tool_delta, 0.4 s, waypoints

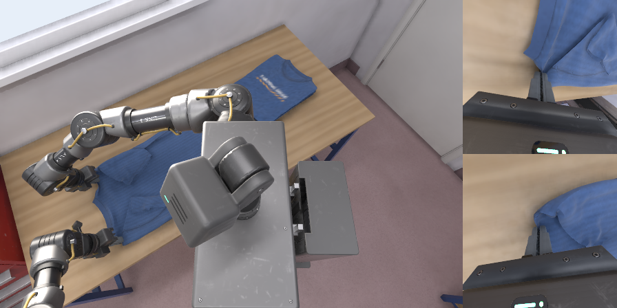R -565 997 336, 3 96 26, 85 -16 50, 3. L -431 1000 104, 29 94 18, 80 -34 50, 2. Base. Camera 1021, -2 91 41, 100 2 0

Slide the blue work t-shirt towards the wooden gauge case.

R500500500499500500505 L500500499500500500515 B500500500
